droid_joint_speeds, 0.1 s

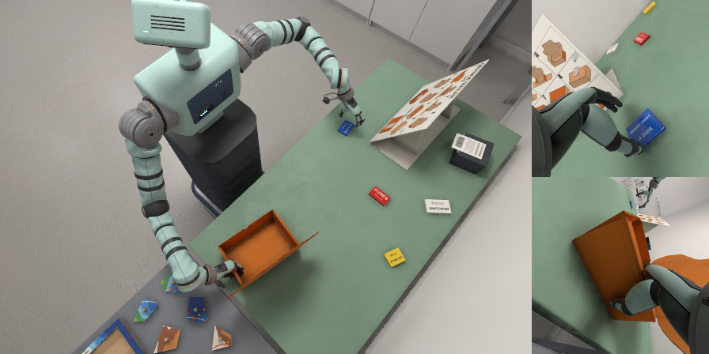R joints 20 28 15 83 99 -99 -67, 505 -344 27, 43 4 -90, 15 98 12, 4, tips 13 33 104, 18 50 104, 5 50 106. L joints -5 67 -2 115 62 -67 54, 409 429 64, 0 0 -100, -99 -11 0, 67, tips 12 0 104, 18 -80 105, 3 -79 105. Torso joints 268. Base. Camera 704 -329 1143, -31 27 -91, 72 69 -4

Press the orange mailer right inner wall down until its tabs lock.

[-0.01, 0.01, -0.01, 0.04, 0.01, -0.01, 0.04, 0.95, -0.005, -0.043, 0.011, 0.005, 0.025, 0.005, 0.000, 0.025, 0.005, 0.03, -0.22, -0.17, -0.20, -0.27, 0.18, -0.14, 0.16, 0.000, 0.000, 0.000, 0.000, 0.000, 0.000, 0.000, 0.000, 0.000, 0.000, 0.000, 0.000, 0.00]
